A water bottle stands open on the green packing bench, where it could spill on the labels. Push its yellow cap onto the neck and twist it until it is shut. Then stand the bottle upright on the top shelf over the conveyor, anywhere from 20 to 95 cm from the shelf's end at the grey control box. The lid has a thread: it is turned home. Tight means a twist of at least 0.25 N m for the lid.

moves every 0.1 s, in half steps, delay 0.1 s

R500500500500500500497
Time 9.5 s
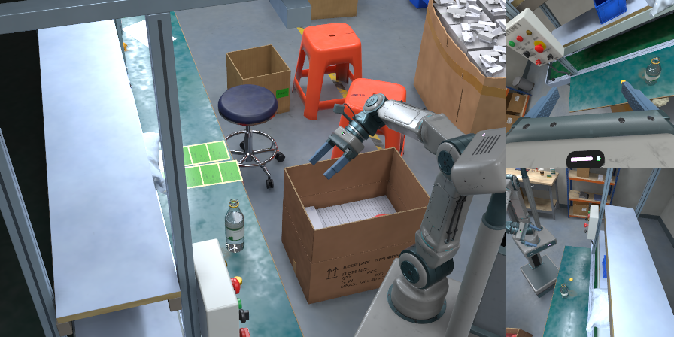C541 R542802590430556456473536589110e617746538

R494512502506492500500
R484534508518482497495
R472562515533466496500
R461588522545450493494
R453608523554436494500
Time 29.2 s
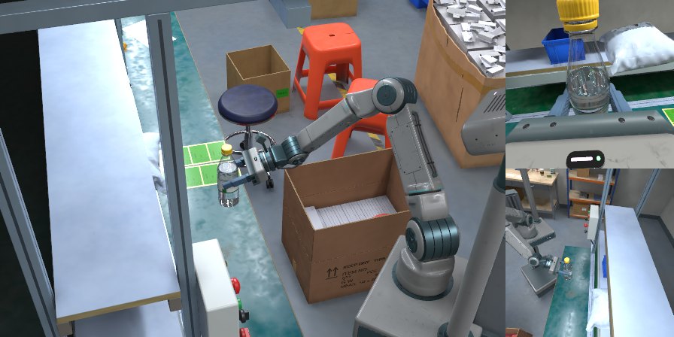C541 R472826612407529478477500597058e590751609

R490368459
R491368461
R490366459
R490366459501502502500
R492366458
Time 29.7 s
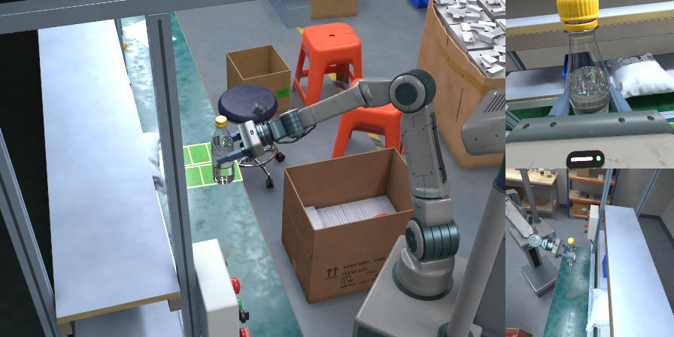C541 R470793601407529478477500597058e596733587

R492366458499500503500
R490368459
R488368459
R480372454
R467380449
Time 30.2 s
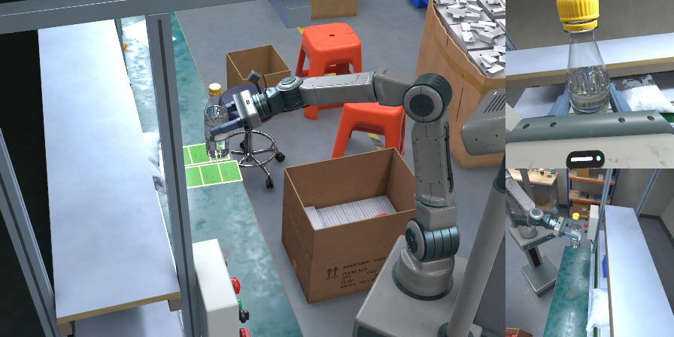C541 R467761590407529478477500597058e599724566

R438408441
R410438436499500503500
R390470434
R381488433
R381496433
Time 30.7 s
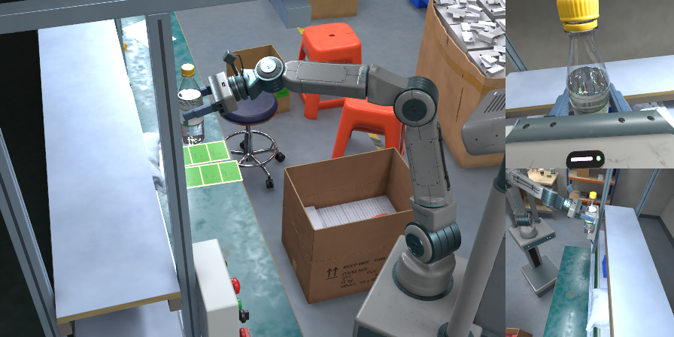C541 R450741576407529478476500597058e590726565

R382500435
R389506441
R398514448499500503500
R412518457
R429520468
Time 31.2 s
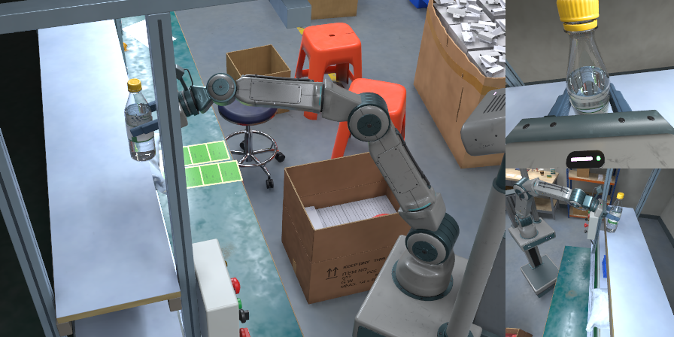C541 R421742560407529478477500597058e563737563

R446522478
R463522489
R481514497
hold
R502496499
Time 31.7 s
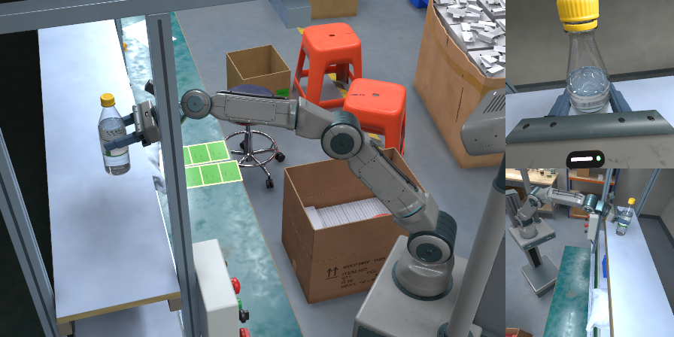C541 R408747555407529478477500597058e549747560

hold
hold
R503502501
R503504501
R503508501
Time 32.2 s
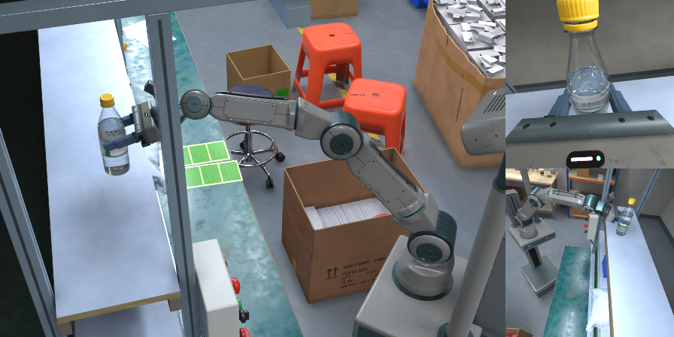C541 R408747555407529478477500597058e549747560

R500510500
R500510500
R503508501
R503510501
R503510501
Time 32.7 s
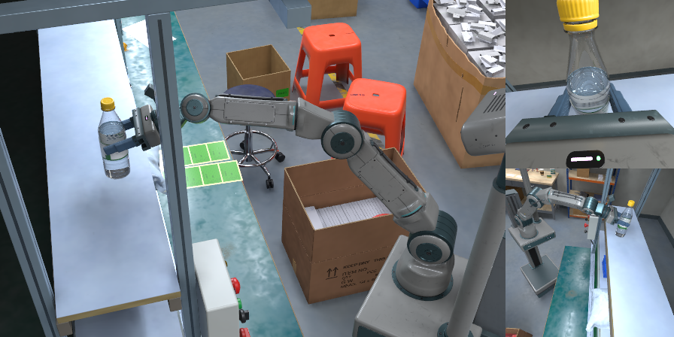C541 R408750554407528478477500597058e550746560

R503510501
R502510499
R502510499
R500510500
R501510502
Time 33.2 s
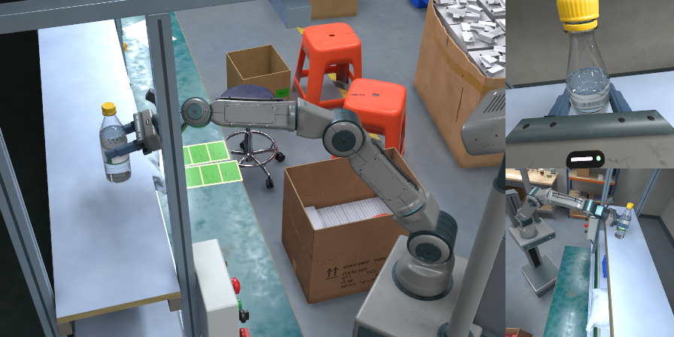C541 R408753554407528478477500597058e550746561

R503498501
hold
R500498500
hold
hold
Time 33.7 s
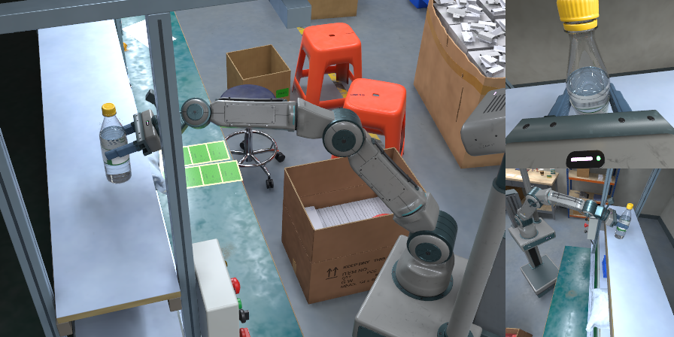C541 R408753555407529478477500597058e550746562

hold
R500498500500500500540
R500498500500500500540
R503498501500500500540
hold
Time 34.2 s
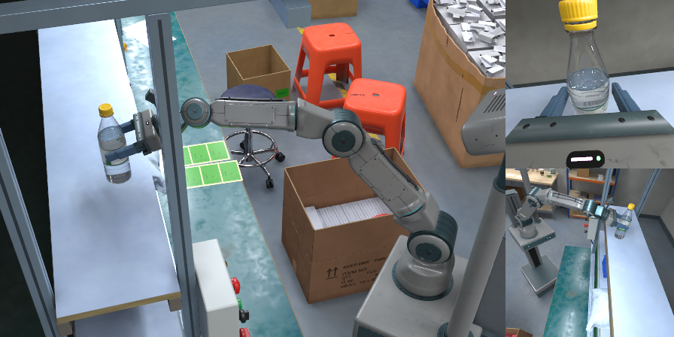C541 R408753555407529478477500597091e550746561

R503500501
R517496504
R538492509
R565484517
R579480521
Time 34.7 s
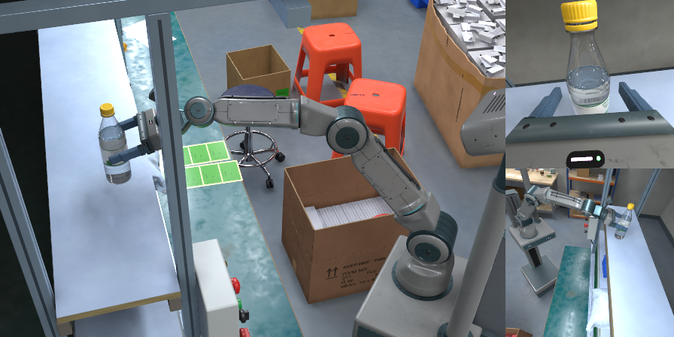C541 R412752555407529478477500597100e554743563

R585480520
R585482518
R576484518
R564486516
R549490511
